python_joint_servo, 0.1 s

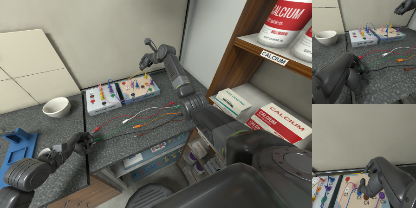R joints 59 11 -7 53 38 -63 28, 724 -182 173, 18 66 -73, 97 -26 0, 10, tips 17 29 107, 18 64 108, 7 43 74, -10 40 66, -22 39 59. L joints 0 40 -15 129 40 -59 53, 381 145 52, 3 -61 -80, -100 -5 0, 2, tips 18 -34 106, 19 -57 108, 7 -45 63, -10 -42 56, -22 -42 51. Torso joints 381. Base. Camera 66 -29 572, 62 -25 -74, -37 -93 0
right.servo_j([1.031, 0.198, -0.129, 0.931, 0.671, -1.106, 0.487])
right.gripper.move(0.010)
right.move_thumb(0.017, 0.029, 0.107)
right.move_index(0.018, 0.064, 0.108)
right.move_middle(0.007, 0.043, 0.074)
right.move_ring(-0.010, 0.040, 0.066)
right.move_little(-0.022, 0.039, 0.059)
left.servo_j([-0.006, 0.699, -0.264, 2.250, 0.706, -1.038, 0.917])
left.gripper.move(0.002)
left.move_thumb(0.018, -0.034, 0.106)
left.move_index(0.019, -0.057, 0.108)
left.move_middle(0.007, -0.045, 0.063)
left.move_ring(-0.010, -0.042, 0.056)
left.move_little(-0.022, -0.042, 0.051)
torso.move(0.381)
base.move(0.000, 0.000, 0.000)

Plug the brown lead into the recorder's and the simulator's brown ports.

right.move_thumb(0.017, 0.030, 0.107)
right.move_middle(0.007, 0.044, 0.073)
right.move_ring(-0.010, 0.040, 0.065)
right.move_little(-0.021, 0.040, 0.059)
left.servo_j([0.092, 0.740, -0.262, 2.288, 0.848, -1.104, 0.900])
left.gripper.move(0.000)
left.move_thumb(0.018, -0.037, 0.104)
left.move_index(0.020, -0.053, 0.106)
left.move_ring(-0.010, -0.043, 0.056)
left.move_little(-0.021, -0.042, 0.051)
